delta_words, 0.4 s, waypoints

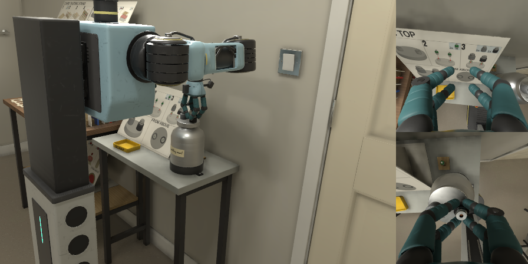R -2 357 1258, 0 100 0, 65 0 -76, 4, tips 19 -12 131, 19 9 130, -19 9 130, -19 -9 130. L -179 271 1462, 35 85 40, 74 0 -67, 26, tips 19 21 131, 19 -21 131, -19 -21 131, -19 21 131. Base. Camera 588, 1 32 95, 100 -4 0

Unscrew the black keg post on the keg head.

R down 9 tipaway 0 close 4t500507501i500502501m500495501r500504501 L right 0 open 1t500500500i500500500m500500500r500500500 B500500500
